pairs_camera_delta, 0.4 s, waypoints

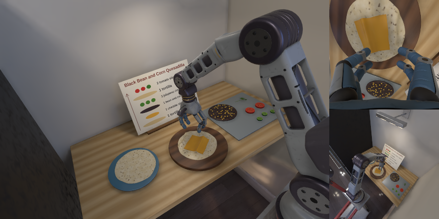R 141 80 924, 21 83 51, -78 -17 61, 61, tips 19 -38 147, 18 39 147, -18 40 147, -18 -38 147. Camera 698, -14 -81 -57

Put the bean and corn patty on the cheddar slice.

position x=+136 y=-79 z=+59 rotation rx=+6.7 ry=+10.6 rz=+12.1 grip=-1 thumb thumb_x=+0 thumb_y=+0 thumb_z=+0 index index_x=+0 index_y=-1 index_z=+0 middle middle_x=+0 middle_y=-1 middle_z=+0 ring ring_x=+0 ring_y=+0 ring_z=+0
